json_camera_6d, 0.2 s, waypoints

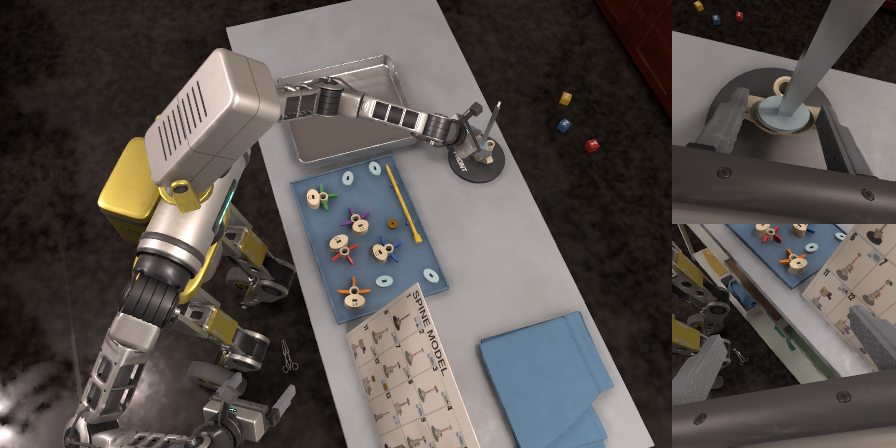R -143 317 1191, 40 -36 84, 92 10 -39, 110. L 394 -219 1648, 70 9 71, 29 87 -40, 61. Base. Camera 1477, 1 -42 -91
{"right": {"position": [-0.143, 0.317, 1.191], "rotation": [-0.056, -0.925, -0.375, 0.915, 0.103, -0.389], "gripper": 0.110}, "left": {"position": [0.394, -0.219, 1.648], "rotation": [0.654, -0.485, -0.581, 0.293, 0.870, -0.397], "gripper": 0.061}, "base": [0.000, 0.000, 0.000]}

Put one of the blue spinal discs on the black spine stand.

{"right": {"position": [-0.143, 0.317, 1.191], "rotation": [-0.055, -0.925, -0.375, 0.915, 0.103, -0.389], "gripper": 0.110}, "left": {"position": [0.394, -0.218, 1.648], "rotation": [0.654, -0.481, -0.583, 0.286, 0.871, -0.399], "gripper": 0.064}, "base": [0.000, 0.000, 0.000]}
